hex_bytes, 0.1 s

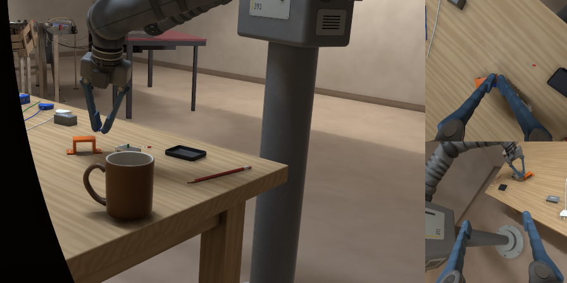R -207 30 1593, 42 61 -67, -89 42 -18, 124. L -232 308 1169, -12 96 27, 98 15 -10, 4. Camera 1169, 1 27 96, 100 -5 0

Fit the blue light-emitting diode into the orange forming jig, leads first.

80080080080080080000081E7D181278782F863F80
